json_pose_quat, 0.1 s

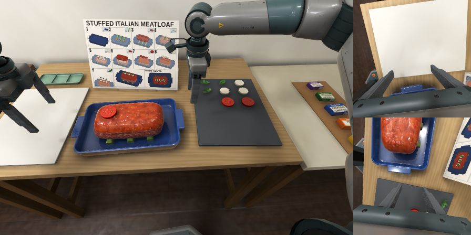R 609 -145 112, 0 0 -100, 100 -7 0, 69. L 595 402 98, 0 0 -100, 100 -8 0, 128. Base. Head -9 49. Camera 133 -11 544, 64 -10 -76, -15 -99 0
{"right": {"position": [0.609, -0.145, 0.112], "rotation": [0.001, -0.733, -0.680, -0.002], "gripper": 0.069}, "left": {"position": [0.595, 0.402, 0.098], "rotation": [0.000, 0.735, 0.678, -0.002], "gripper": 0.128}, "base": [0.000, 0.000, 0.000], "head": [-0.151, 0.863]}

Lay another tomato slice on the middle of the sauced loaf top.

{"right": {"position": [0.619, -0.217, 0.103], "rotation": [-0.001, -0.733, -0.680, 0.000]}}
